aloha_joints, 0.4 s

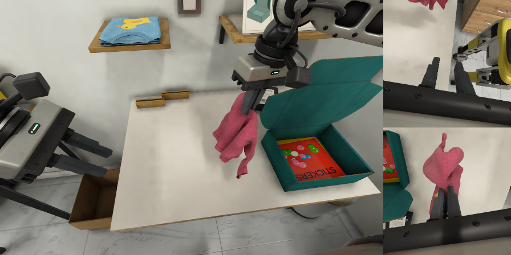R joints 95 53 -85 117 -80 93 -128, 382 -183 1078, -2 8 -100, -21 97 9, 4. L joints 52 73 -47 138 -70 69 -36, 285 134 1077, -6 -64 -77, -100 8 1, 29. Torso joints 479. Base. Head -8 50. Camera 119 -11 1348, 63 -9 -77, -14 -99 0
[0.903, 1.271, -0.825, 2.401, -1.220, 1.201, -0.629, 0.26, 1.650, 0.931, -1.478, 2.044, -1.402, 1.622, -2.226, 0.03, 0.479, 0.000, 0.000, 0.000, -0.139, 0.874]

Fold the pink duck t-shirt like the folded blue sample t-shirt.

[0.902, 1.270, -0.826, 2.397, -1.222, 1.200, -0.634, 0.26, 1.650, 0.929, -1.479, 2.039, -1.402, 1.623, -2.229, 0.01, 0.479, -0.074, 0.000, -0.002, -0.139, 0.874]
